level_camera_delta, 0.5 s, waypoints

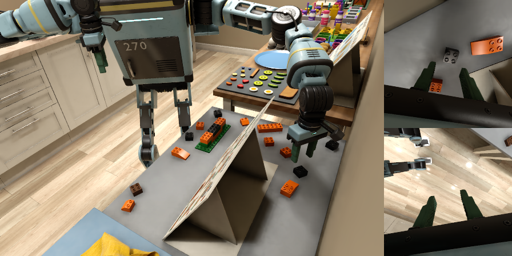R -338 331 869, 0 100 0, 14 0 -99, 48. L 309 582 625, -1 100 0, -93 -1 -36, 48. Base. Camera 652, -4 58 81, 100 8 0

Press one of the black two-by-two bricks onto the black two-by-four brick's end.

R500500500500500500500 L502509489500499499500 B500500500
